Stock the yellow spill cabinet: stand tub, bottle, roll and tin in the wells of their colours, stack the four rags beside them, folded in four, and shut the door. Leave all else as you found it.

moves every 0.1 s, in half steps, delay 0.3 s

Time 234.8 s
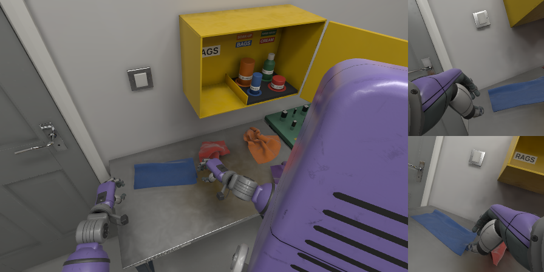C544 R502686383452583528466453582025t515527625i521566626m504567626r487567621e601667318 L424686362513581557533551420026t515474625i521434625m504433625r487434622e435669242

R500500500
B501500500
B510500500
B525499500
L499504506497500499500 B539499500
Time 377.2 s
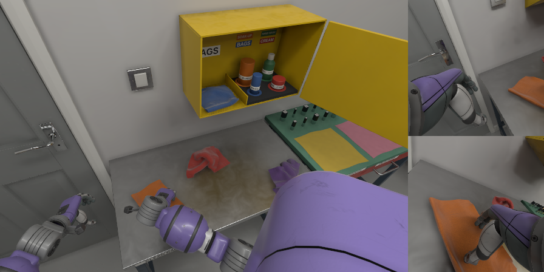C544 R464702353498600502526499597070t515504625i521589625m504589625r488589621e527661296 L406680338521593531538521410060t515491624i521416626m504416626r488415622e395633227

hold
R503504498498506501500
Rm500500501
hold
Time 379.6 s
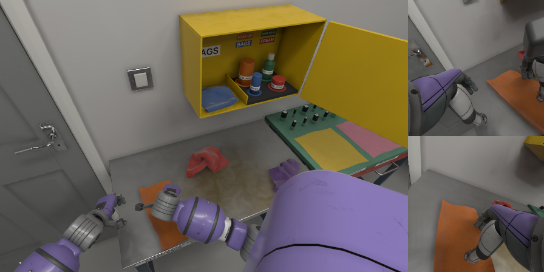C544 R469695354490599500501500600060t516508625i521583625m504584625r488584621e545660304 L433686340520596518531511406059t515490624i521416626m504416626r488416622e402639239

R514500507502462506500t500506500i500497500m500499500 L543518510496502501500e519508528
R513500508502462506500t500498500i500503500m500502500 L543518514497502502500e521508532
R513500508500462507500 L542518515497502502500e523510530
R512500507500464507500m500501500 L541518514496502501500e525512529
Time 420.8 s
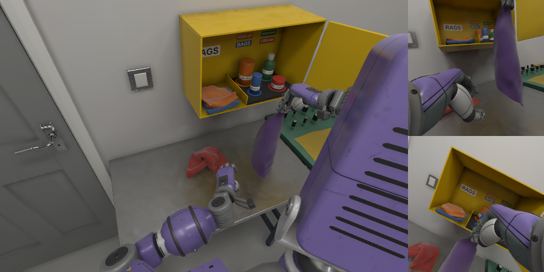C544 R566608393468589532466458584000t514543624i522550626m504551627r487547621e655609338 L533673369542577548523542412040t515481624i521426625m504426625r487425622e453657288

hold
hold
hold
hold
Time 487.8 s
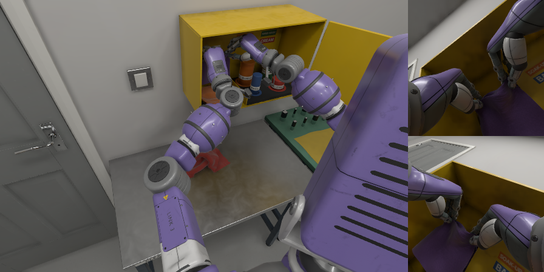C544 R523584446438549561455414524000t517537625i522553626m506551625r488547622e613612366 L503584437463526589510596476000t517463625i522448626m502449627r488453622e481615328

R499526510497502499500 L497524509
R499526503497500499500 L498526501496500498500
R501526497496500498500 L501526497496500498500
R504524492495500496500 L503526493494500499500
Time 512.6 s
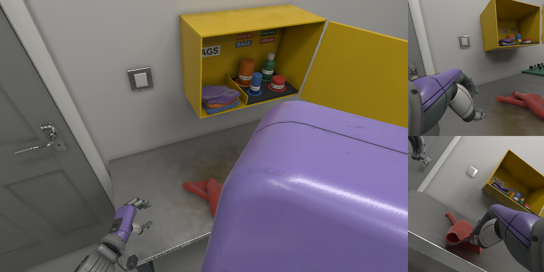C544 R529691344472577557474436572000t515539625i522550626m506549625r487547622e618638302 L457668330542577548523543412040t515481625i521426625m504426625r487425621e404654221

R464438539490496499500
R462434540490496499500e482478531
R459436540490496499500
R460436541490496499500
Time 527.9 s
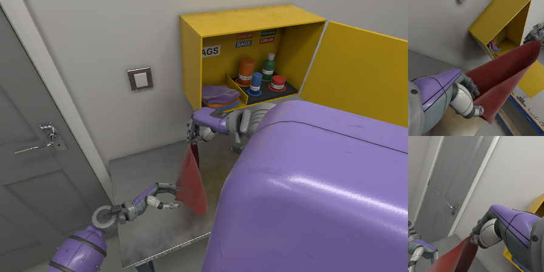C544 R493608357456589513430457558000t515540625i522550626m506549625r487547622e598610328 L480664342598518490490500400022t515471625i521433625m504435625r487433621e412656251

Lt500495500i500504500m500505500r500504500
Lt500495500i500504500m500505500r500504500
Lt500495500i500504500m500506500r500504500
Lt500495500i500504500m500506500r500504500
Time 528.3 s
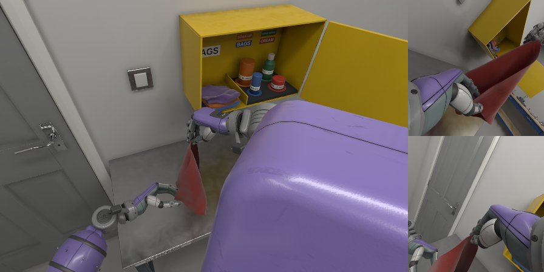C544 R493608357456589513430457558000t515540625i522550626m506549625r487547622e598610328 L480664342598518490490500400012t515466625i521438625m504440626r487437621e412656251

Lt500495500i500505500m500506500r500504500
Lt500494500i500505500m500506500r500504500
Lt500493499i500505500m500506499r500504500
Li500506500r500505500
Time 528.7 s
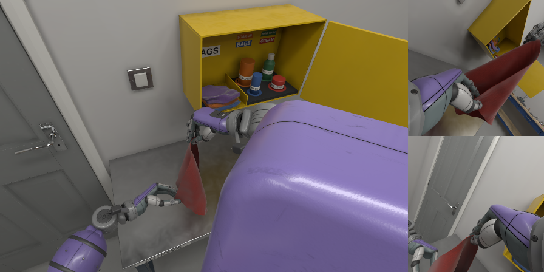C544 R493608357456589513430457558000t515540625i522550626m506549625r487547622e598610328 L480664342598518490490500400000t515460625i521443625m504448626r487442621e412656251

Lt500497498i500508499r500505500
Li500509498r500505500
Lt501481493i499512495m501507496r500505500
Lt503465485i498518492m502511494
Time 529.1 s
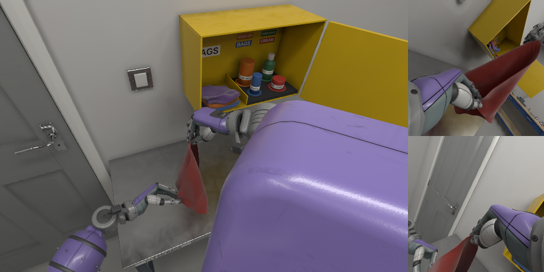C544 R493608357456589513430457558000t515540625i522550626m506549625r487547622e598610328 L480664342598518490490500400000t515461626i521446627m503450627r487448621e412656251

Lt506453475i497523487m502514492
hold
Lt506455475
hold
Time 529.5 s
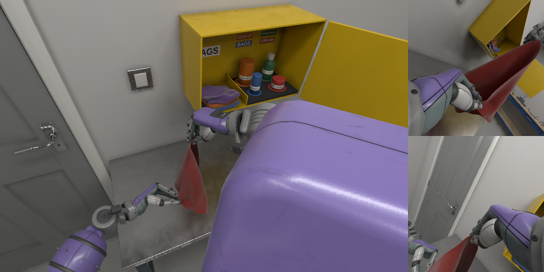C544 R493608357456589513430457558000t515540625i522550626m506549625r487547622e598610328 L480664342598518490490500400000t515461626i520449626m506451626r487453621e412656251

hold
hold
hold
hold
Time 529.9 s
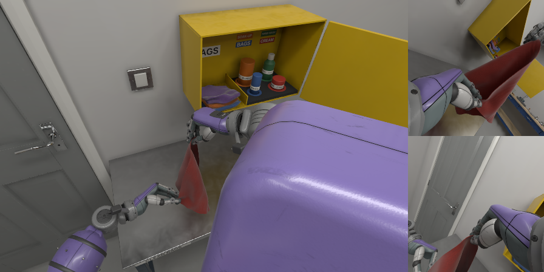C544 R493608357456589513430457558000t515540625i522550626m506549625r487547622e598610328 L480664342598518490490500400000t516458625i522446626m504451626r487453621e412656251

hold
hold
hold
hold
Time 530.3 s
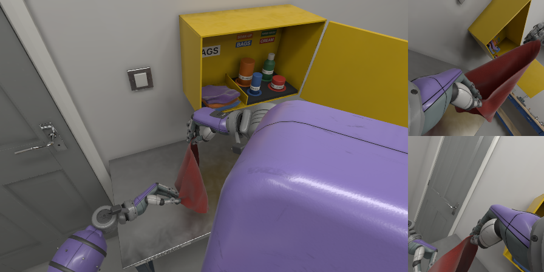C544 R493608357456589513430457558000t515540625i522550626m506549625r487547622e598610328 L480664342598518490490500400000t516458625i522446626m504451626r487453621e412656251

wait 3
R498510501500504500500 L483502497502494506500
R499520503498506501500 L466504492503490515500
R497526502499506503500 L456504489505488521500
R498524504499506503500 L459502489506488520500
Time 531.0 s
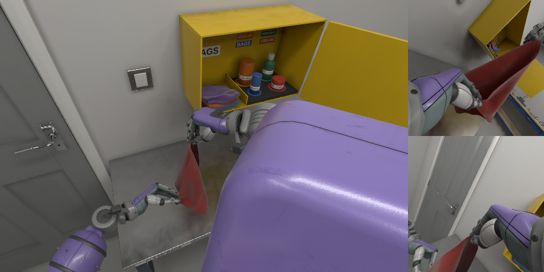C544 R493609357457589514431457558000t515540625i522550626m506549625r487547622e598610328 L480664342598519491491500400000t516458625i522446626m504451626r487453621e411656250

R499526506499508503500 L462500490505488518500e469466472
R499526506498508504500 L461498492505488518500e469464475
R498524504499508503500 L461496492505488521500e472464476
R498524504499508503500 L463494491505488521500e474466476
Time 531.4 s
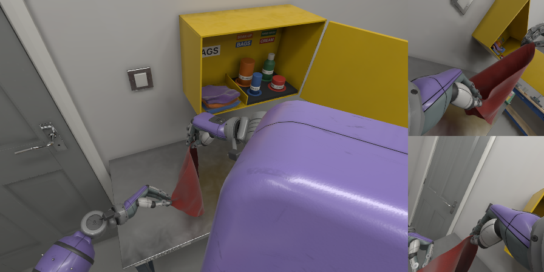C544 R493614358456588515434457562000t515540625i522550626m506549625r487547622e599613327 L471665340595532501500503400000t516458625i522445627m504451627r487453621e405650244

R497520502499508503500 L463490491506488520500e476462475
R497520502499506503500 L466490492505488518500
R496518505499506503500 L467486493505488518500
R496518505499508503500 L468484495505488518500
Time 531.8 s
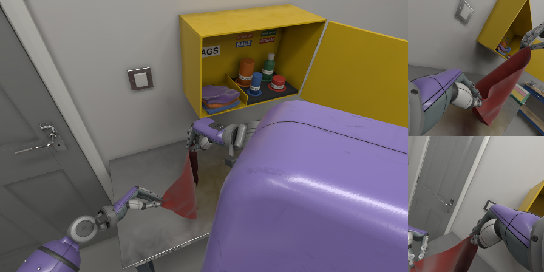C544 R492619359455587517439456566000t515540625i522550626m506549625r487547622e599615327 L463665339589545510508508401000t517457625i522445627m504451626r487453621e399643239

R498518504498508501500 L466482496506488520500
R498514504498508501500 L468480495505488521500
R498512504499508503500 L471478496503488519500
R498512504499508503500 L472476497503488519500t504460476
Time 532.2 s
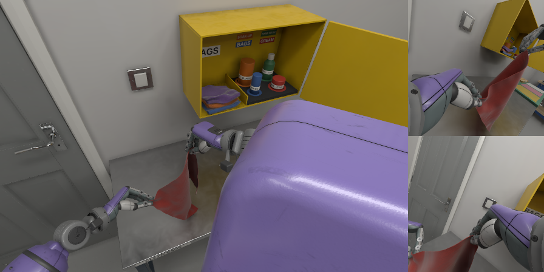C544 R491622360454587519443455569000t515540625i522550626m506549625r487547622e599617327 L456662338581556520515513402000t517457625i522445627m504452626r487453621e395635235

R498510504499506503500 L473474499506488520500
R498508504498506504500 L473472499506488520500
R496506505498508504500 L474468498505488518500
R496506505499508503500 L474464498503488519500
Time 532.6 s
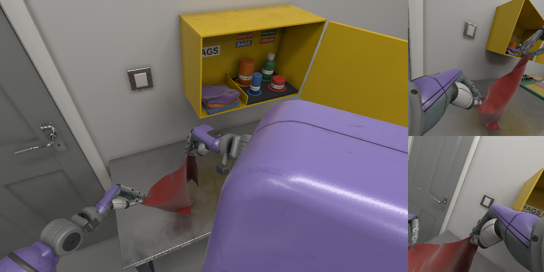C544 R491625361453586521447454572000t515540625i522550626m506549625r487547622e598619327 L449658338570566528521519404000t517456625i522444627m504452626r487453621e393628231

R498502504499508503500 L476462500505488521500
R498502504499508503500 L477462501506488520500
R498500504499508503500 L479460502505488518500
R496500505499506503500 L481456503506488520500
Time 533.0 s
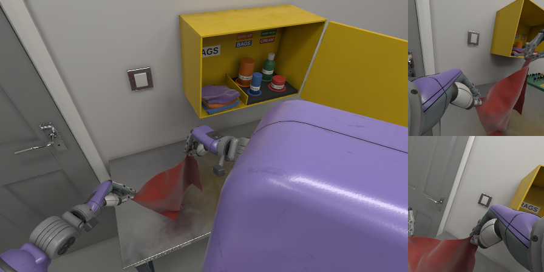C544 R490626362452585522452454575000t515540625i522550625m506549625r487547622e597621327 L444651338558573536526525407000t517456624i522444627m504453626r487453621e392625229

R498498504499506503500 L482454502506488520500
R498496504499508503500 L483454504505488521500
R498496504499508503500 L483452504503488519500e497482509
R496494505499508503500 L486450504505488518500e498478516
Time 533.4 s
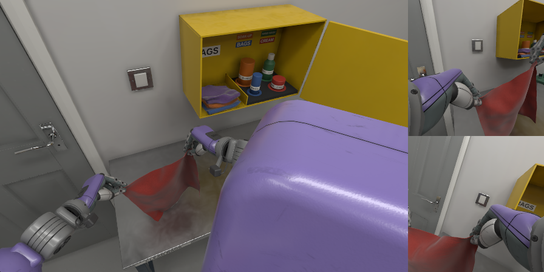C544 R490625363452584524457453577000t515540625i522550625m506549625r487547622e596621328 L439643339544579543530533410000t517456624i522444627m504453625r487453621e392623229

R499494506498508501500 L487450506506488520500
R498494504499506503500 L490448507506488520500
R498494504499506503500 L490446507506488520500
R497494502499506503500 L493450507505488518500
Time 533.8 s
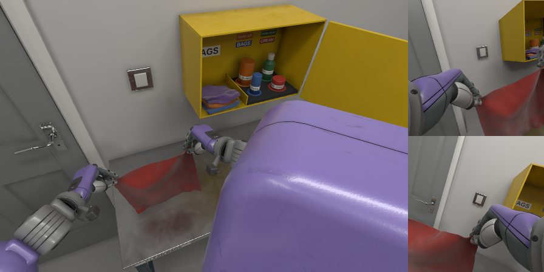C544 R489624364452584526462453580000t515540625i522550625m506549625r487547622e594622329 L435633340529582549532540414000t517456624i522444627m504453625r487453621e391619231

R497494502 L496468505503492512500
R498498501500502500500 L498488501501496504500
hold
hold
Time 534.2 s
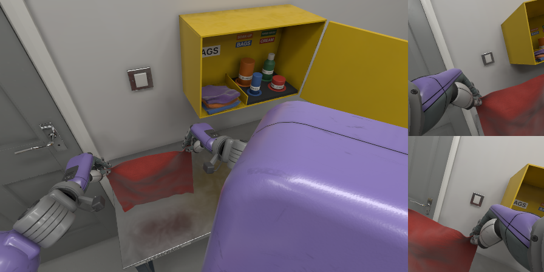C544 R489623364451583528466453581000t514540625i522550625m506549625r487547622e592622330 L433623341515583554534547418000t517456624i522444627m504453625r487453621e391617236

hold
hold
hold
hold
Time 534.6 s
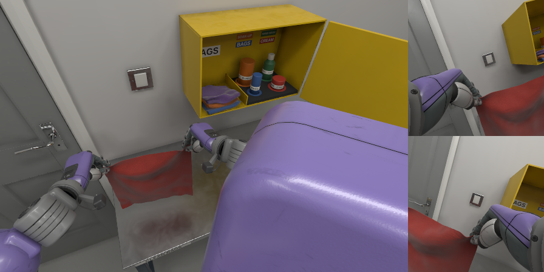C544 R489623364452583528466453581000t514540625i522550625m506549625r487547622e592622330 L433623341515583554534547418000t517456624i522444627m504453625r487453621e391617236

hold
hold
hold
hold
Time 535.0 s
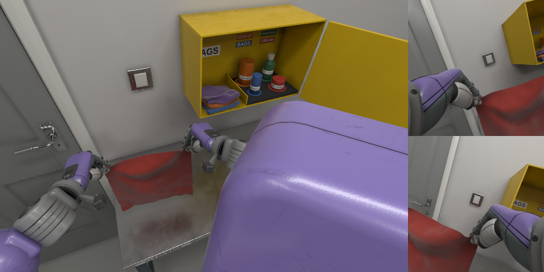C544 R489623364452583528466453581000t514540625i522550625m506549625r487547622e592622330 L433623341515583554534547418000t517456624i522444627m504453625r487453621e391617236

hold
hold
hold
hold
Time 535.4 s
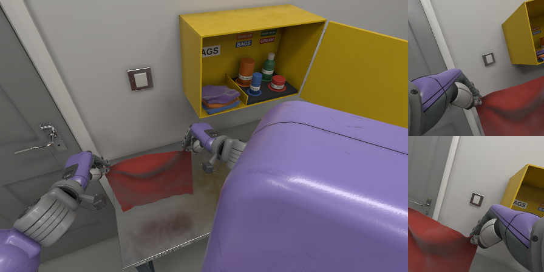C544 R489623364452583528466453581000t514540625i522550625m506549625r487547622e592622330 L433623341515583554534547418000t517456624i522444627m504453625r487453621e391617236

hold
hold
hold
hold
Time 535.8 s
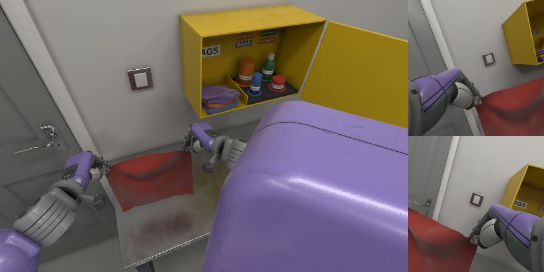C544 R489623364452583528466453581000t514540625i522550625m506549625r487547622e592622330 L433623341515583554534547418000t517456624i522444627m504453625r487453621e391617236

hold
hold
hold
R491512523 L488512522
R482522546e484506506 L478522546
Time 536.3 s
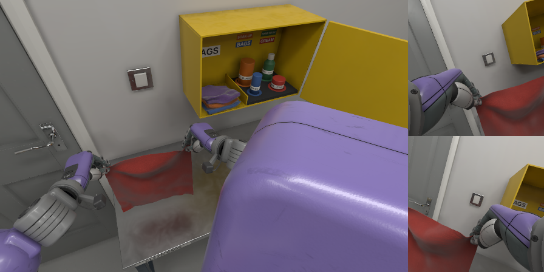C544 R489623364452583528466453581000t514540625i522550625m506549625r487547622e592622330 L433623341515583554534547418000t517456624i522444627m504453625r487453621e391617236

R476530562e478510507 L470530559
R476528562e477510508 L471528558
R477530556 L472528555
R478528553 L472528552
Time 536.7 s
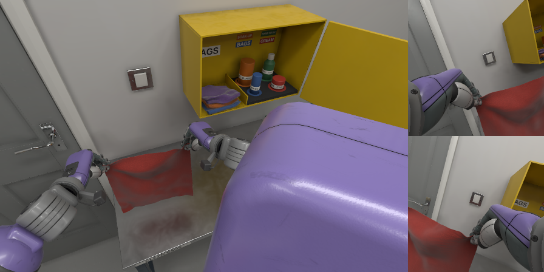C544 R486626370452583528466453581000t514540625i522550625m506549625r487547622e589623331 L430626347515583554534547418000t517456624i522444627m504453625r487453621e392619240

R480528549 L474528547
R482532546 L477530542
R486532533498502501500 L482530531500500500500e507506517
R492530520 L489530519
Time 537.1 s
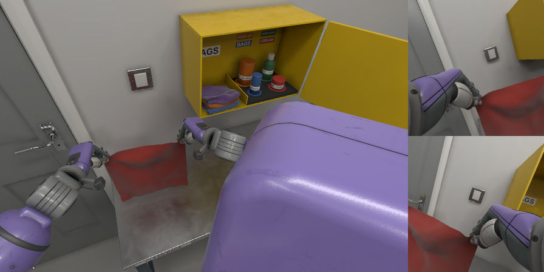C544 R482631380452583528466453581000t514540625i522550625m506549625r487547622e585625332 L425631357515583553534547418000t517456624i522444627m504453625r487453621e394622245

R498530504497500499500 L498528504497500499500
R506530491 L503530491
R510526479496500498500 L510526479496500498500
R513524469494500499500 L513524469496498498500
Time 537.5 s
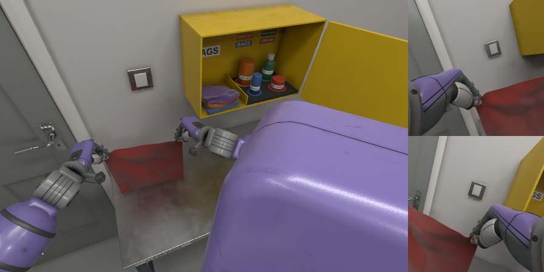C544 R479638388452583527466454582000t514540625i522550625m506549625r487547622e581629333 L421638364515583553534546418000t517456624i522444627m504453625r487453621e396624249

R515520461493500497500 L516522460493498497500
R519520456493500497500e525498490 L519520456493500497500
R519520456492500496500 L519520456493502497500
R519522456492500496500 L519522456491502497500
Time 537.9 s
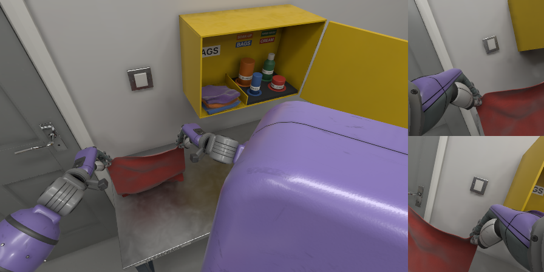C544 R481644383453585524466457583000t514540625i522550625m506549625r487547622e585631331 L423643359516585551535543417000t517456624i522444627m504453625r487453621e395626245

R519526456491500497500 L517526457491500497500
R518526459491500497500 L517526457491500497500
R518530459491500497500 L518528459491500497500
R516532460492500496500 L518532459491500497500
